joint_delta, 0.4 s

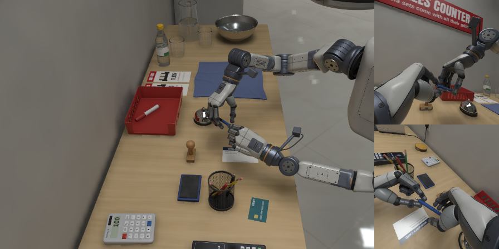R joints -21 55 42 116 71 -82 21, 361 -379 132, -1 29 -96, 97 -21 -7, 28, tips 15 24 124, 21 69 126, 4 65 125, -13 66 122, -28 70 110. L joints 40 -10 -71 62 -3 17 80, 378 -329 143, -17 -94 -29, -64 33 -69, 0, tips 15 -36 124, 16 -56 126, 6 -44 65, -10 -42 58, -22 -41 53. Torso joints 647. Camera 1027 299 888, -46 -63 -63, -78 63 -5

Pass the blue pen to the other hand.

R507516490490507492507502t500500500i500501499m500504500r500504500l501502499 L497497505492496512490500t501494498i501506498m500500500r500500500l501500500
